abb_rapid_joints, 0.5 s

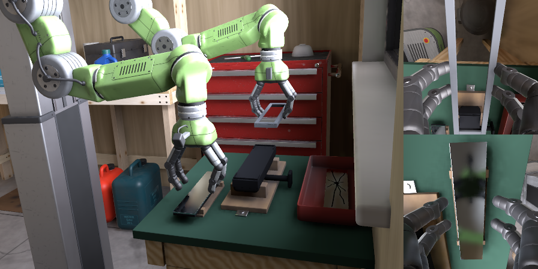R joints 7 -28 31 95 41 -121 -136, 352 -233 51, -1 0 -100, -99 16 0, 60, tips 18 -38 147, 18 38 147, -18 38 147, -18 -38 146. L joints -11 4 29 73 131 134 -47, 513 112 119, 0 0 -100, 99 -15 0, 53, tips 18 36 146, 18 -33 146, -18 -33 146, -18 36 146. Torso joints 845. Base. Camera 531 -1037 405, -19 94 -29, 98 18 -7
T_ROB_R: MoveAbsJ [7.2,-28.1,31.3,94.6,41.4,-121.3,-136.4], vmax, fine, tool0;
T_ROB_R: g_MoveTo 59.6;
T_ROB_R: Set_thumb [18.4,-37.9,146.5];
T_ROB_R: Set_index [18.4,37.7,146.8];
T_ROB_R: Set_middle [-18.4,37.5,146.7];
T_ROB_R: Set_ring [-18.4,-37.5,146.1];
T_ROB_L: MoveAbsJ [-11.1,4.5,28.8,72.5,130.6,133.7,-47.3], vmax, fine, tool0;
T_ROB_L: g_MoveTo 52.6;
T_ROB_L: Set_thumb [18.4,36.0,145.7];
T_ROB_L: Set_index [18.4,-32.6,146.1];
T_ROB_L: Set_middle [-18.4,-32.7,145.9];
T_ROB_L: Set_ring [-18.4,35.9,146.0];
Set_torso [845.0];
Set_base [0.0,0.0,0.0];

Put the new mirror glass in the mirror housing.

T_ROB_R: MoveAbsJ [3.7,-26.3,28.5,91.8,38.6,-115.7,-136.1], vmax, fine, tool0;
T_ROB_R: g_MoveTo 49.3;
T_ROB_R: Set_thumb [18.4,-32.9,146.5];
T_ROB_R: Set_index [18.4,32.7,146.8];
T_ROB_R: Set_middle [-18.4,32.5,146.7];
T_ROB_R: Set_ring [-18.4,-32.5,147.1];
T_ROB_L: g_MoveTo 37.8;
T_ROB_L: Set_thumb [18.4,-4.9,128.9];
T_ROB_L: Set_index [18.4,21.8,115.1];
T_ROB_L: Set_middle [-18.4,21.4,114.9];
T_ROB_L: Set_ring [-18.4,-20.7,115.7];
Set_base [0.0,-0.1,0.0];
